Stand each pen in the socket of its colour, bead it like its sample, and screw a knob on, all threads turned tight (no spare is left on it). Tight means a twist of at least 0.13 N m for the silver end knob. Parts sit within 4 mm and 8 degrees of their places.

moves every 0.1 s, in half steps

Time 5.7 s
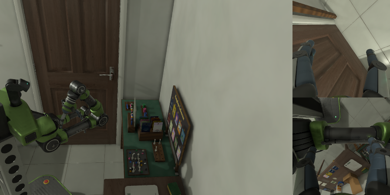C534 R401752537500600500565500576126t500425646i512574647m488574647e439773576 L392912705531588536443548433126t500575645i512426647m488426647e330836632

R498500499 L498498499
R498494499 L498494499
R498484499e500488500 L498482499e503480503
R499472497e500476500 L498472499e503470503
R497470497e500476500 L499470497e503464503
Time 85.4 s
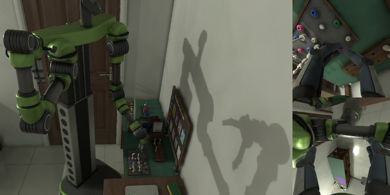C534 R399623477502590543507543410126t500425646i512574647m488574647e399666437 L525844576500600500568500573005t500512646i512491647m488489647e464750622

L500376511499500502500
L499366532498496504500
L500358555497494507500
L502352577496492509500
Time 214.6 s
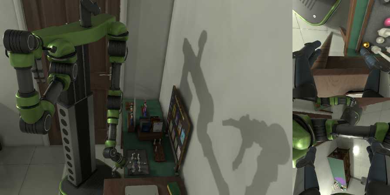C534 R399623477502590543507543410126t500425646i512574647m488574647e399666437 L487856524508600501599492511099t500559646i512442647m488442647e464741584

L500500515
L499500522
L498500525
L499498523
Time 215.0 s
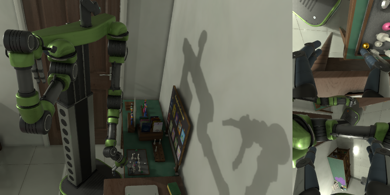C534 R399623477502590543507543410126t500425646i512574647m488574647e399666437 L487857527508600501599492511099t500559646i512442647m488442647e464743587

L497498523
L497498516
hold
hold
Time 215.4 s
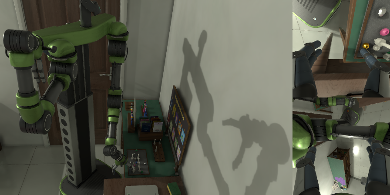C534 R399623477502590543507543410126t500425646i512574647m488574647e399666437 L487856529508600501599492511099t500559646i512442647m488442647e464744591

hold
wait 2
L501498503
L501498507
L501498513
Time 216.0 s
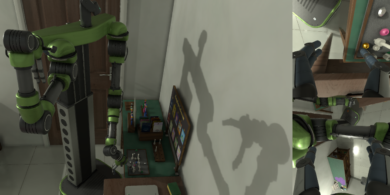C534 R399623477502590543507543410126t500425646i512574647m488574647e399666437 L487856529508600501599492511099t500559646i512442647m488442647e464745592

L499500523
L499500528
L498500530
L499498528
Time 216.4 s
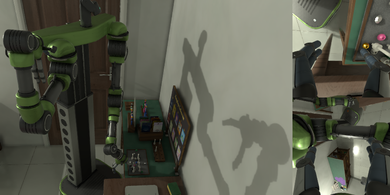C534 R399623477502590543507543410126t500425646i512574647m488574647e399666437 L487857533508600501599492511099t500559646i512442647m488442647e464746596

hold
L499498513
hold
hold
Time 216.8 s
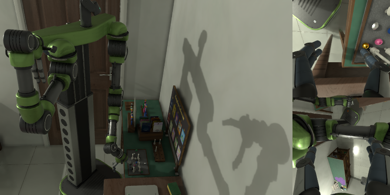C534 R399623477502590543507543410126t500425646i512574647m488574647e399666437 L487856535508600501599492511099t500559646i512442647m488442647e464747599

hold
hold
L497500501
L496500500
L494500504
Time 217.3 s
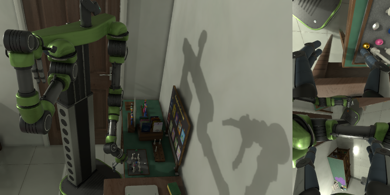C534 R399623477502590543507543410126t500425646i512574647m488574647e399666437 L487857535508600501599492511099t500559646i512442647m488442647e464747599

L495498511
L497498518
L497498523
L498498525
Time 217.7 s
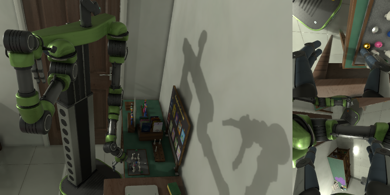C534 R399623477502590543507543410126t500425646i512574647m488574647e399666437 L486856537508600501599492511099t500559646i512442647m488442647e464747601

L500500526
L501500524
L500500520
L500498515
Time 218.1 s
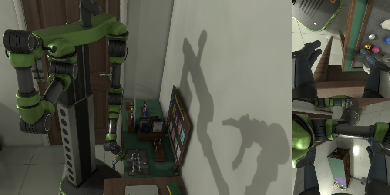C534 R399623477502590543507543410126t500425646i512574647m488574647e399666437 L486857541508600501599492511099t500559646i512442647m488442647e464748605

hold
hold
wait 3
L502500505
L503498508
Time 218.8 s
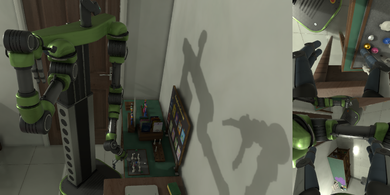C534 R399623477502590543507543410126t500425646i512574647m488574647e399666437 L486856541508600501599492511099t500559646i512442647m488442647e464748607

L502486505
L497470501
L494446498
L494426498
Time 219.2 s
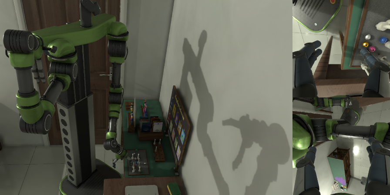C534 R399623477502590543507543410126t500425646i512574647m488574647e399666437 L486853541508600501599492511099t500559646i512442647m488442647e464749610

L497412501
L501408498
L518424493
L537444481
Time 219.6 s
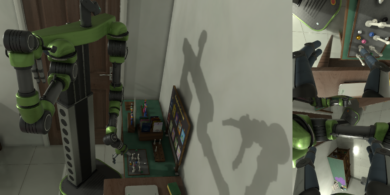C534 R399623478502590543507543410126t500425646i512574647m488574647e399666437 L486839541508600501599492510099t500559646i512442647m488442647e464750617

L554468471
L563486466
L559506469
L551524476
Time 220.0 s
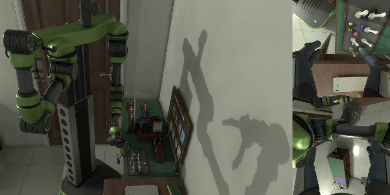C534 R399623477502590543507543410126t500425646i512574647m488574647e399666437 L495836536508600501599492511099t500559646i512442647m488442647e465749613

L532542486
L518554495
L504560500
L501560503
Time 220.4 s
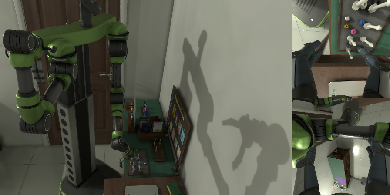C534 R399623477502590543507543410126t500425646i512574647m488574647e399666437 L499844534508600501599492511099t500559646i512442647m488442647e466748607

L499558502
L499550502
L499536502
hold
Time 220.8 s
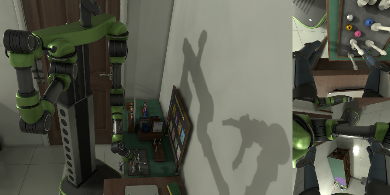C534 R399623477502590543507543410126t500425646i512574647m488574647e399666437 L499852534508600501599492511099t500559646i512442647m488442647e467747601

hold
hold
hold
hold
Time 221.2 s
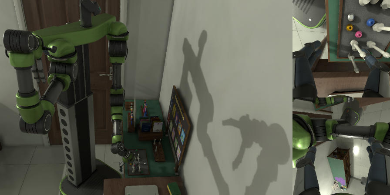C534 R399623477502590543507543410126t500425646i512574647m488574647e399666437 L499853534508600501599492511099t500559646i512442647m488442647e467747600

L499504502
L499510502
L500514500
L499516502
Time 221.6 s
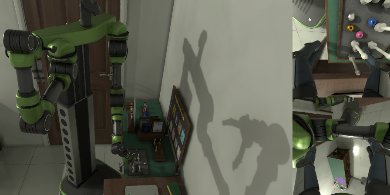C534 R399623477502590543507543410126t500425646i512574647m488574647e399666437 L499855534508600501599492511099t500559646i512442647m488442647e467747599

L499514502
L498510504
L496504500
L493502501
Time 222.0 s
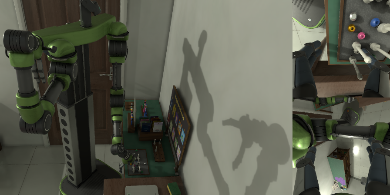C534 R399623477502590543507543410126t500425646i512574647m488574647e399666437 L499856534508600501599492511099t500559646i512442647m488442647e468746596

L487500499
L485500500
L482498501
L482498501
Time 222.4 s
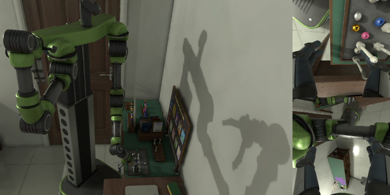C534 R399623477502590543507543410126t500425646i512574647m488574647e399666437 L497856533508600501599492511099t500559646i512442647m488442647e467746596

L482498501
L483498499
L485500500
hold
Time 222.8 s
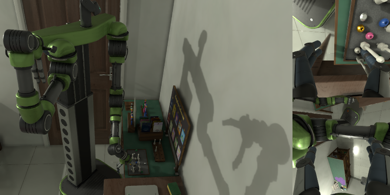C534 R399623477502590543507543410126t500425646i512574647m488574647e399666437 L494856533508600501599492511099t500559646i512442647m488442647e466746596

L493500501
hold
hold
hold
hold
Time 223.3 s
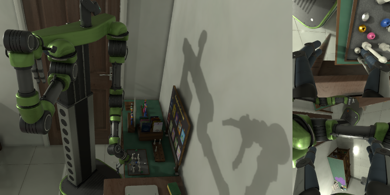C534 R399623477502590543507543410126t500425646i512574647m488574647e399666437 L494857533508600501599492511099t500559646i512442647m488442647e466746596

L503496503
L505490504
L507480505
L505470504
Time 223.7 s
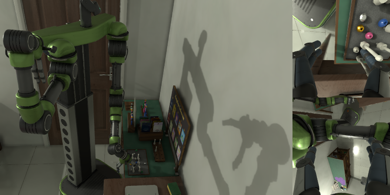C534 R399623477502590543507543410126t500425646i512574647m488574647e399666437 L494855533508600501599492511099t500559646i512442647m488442647e466746597

L503474503
hold
hold
hold
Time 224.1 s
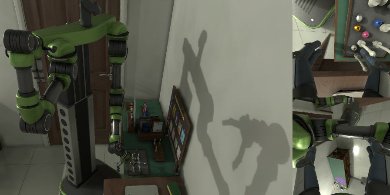C534 R399623478502590543507543410126t500425646i512574647m488574647e399666437 L495852533508600501599492511099t500559646i512442647m488442647e466747600

L499498502
hold
L499494502t500497500i500504500m500503500
L499480502t500489500i500512500m500511500
L499460502t500489500i500512500m500511500
